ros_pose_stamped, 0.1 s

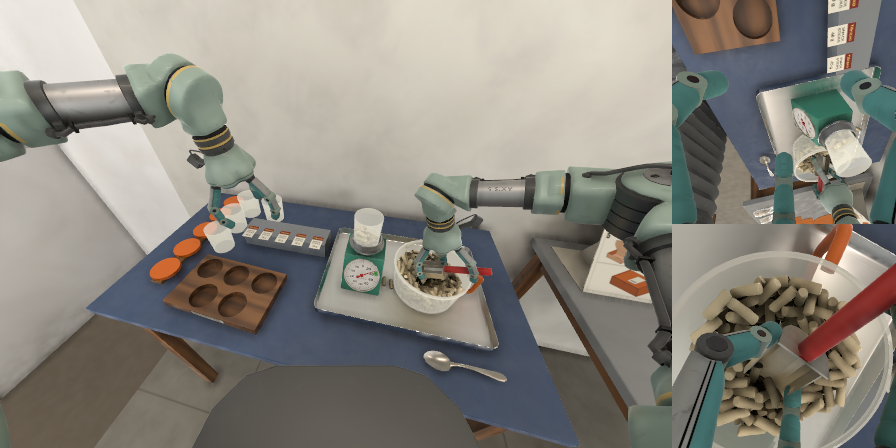R 509 -295 887, -2 -33 -94, -94 31 -9, 88, tips 0 -11 147, 67 41 145, -54 41 145. L 515 184 1069, 10 -15 -98, 99 13 9, 96, tips 0 56 147, 48 -28 147, -49 -28 147. Base. Head 0 40. Camera 112 1 1368, 76 0 -65, 0 -100 0
right_pose: {position: {x: 0.5092, y: -0.2946, z: 0.8867}, orientation: {x: 0.570, y: -0.804, z: 0.132, w: 0.106}}
right_gripper: {position: 0.0884}
right_thumb: {thumb_x: 0.0000, thumb_y: -0.0106, thumb_z: 0.1471}
right_index: {index_x: 0.0666, index_y: 0.0411, index_z: 0.1446}
right_middle: {middle_x: -0.0536, middle_y: 0.0415, middle_z: 0.1452}
left_pose: {position: {x: 0.5145, y: 0.1843, z: 1.0687}, orientation: {x: 0.661, y: 0.745, z: -0.021, w: 0.089}}
left_gripper: {position: 0.0961}
left_thumb: {thumb_x: 0.0000, thumb_y: 0.0562, thumb_z: 0.1465}
left_index: {index_x: 0.0483, index_y: -0.0280, index_z: 0.1466}
left_middle: {middle_x: -0.0486, middle_y: -0.0281, middle_z: 0.1466}
base: {forward: 0.0000, left: 0.0000, turn_left: 0.000}
head: {pan: 0.000, tilt: 0.699}

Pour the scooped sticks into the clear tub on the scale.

right_pose: {position: {x: 0.5037, y: -0.3051, z: 0.9019}, orientation: {x: 0.569, y: -0.818, z: 0.081, w: -0.003}}
right_gripper: {position: 0.0737}
right_thumb: {thumb_x: 0.0000, thumb_y: 0.0117, thumb_z: 0.1334}
right_index: {index_x: 0.0659, index_y: 0.0309, index_z: 0.1462}
right_middle: {middle_x: -0.0484, middle_y: 0.0205, middle_z: 0.1468}
left_pose: {position: {x: 0.5141, y: 0.1840, z: 1.0691}, orientation: {x: 0.661, y: 0.745, z: -0.020, w: 0.088}}
left_gripper: {position: 0.0965}
left_thumb: {thumb_x: 0.0000, thumb_y: 0.0559, thumb_z: 0.1464}
left_index: {index_x: 0.0486, index_y: -0.0282, index_z: 0.1466}
left_middle: {middle_x: -0.0489, middle_y: -0.0284, middle_z: 0.1466}
head: {pan: 0.001, tilt: 0.699}
